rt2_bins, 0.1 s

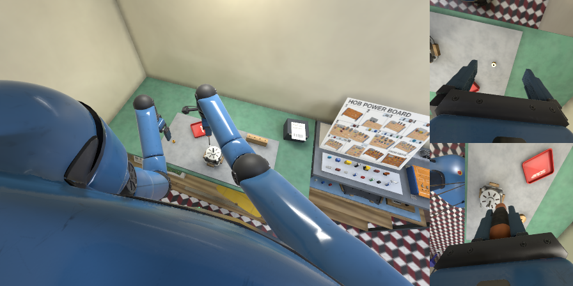R 493 252 228, 0 0 -100, 86 51 0, 30. L 400 480 164, 0 0 -100, -10 99 0, 94. Base. Head 25 60. Camera 91 29 912, 45 21 -87, 43 -90 0

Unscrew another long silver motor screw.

0 128 127 128 128 128 91 189 128 128 128 128 128 128 0 128 128 128 128 128
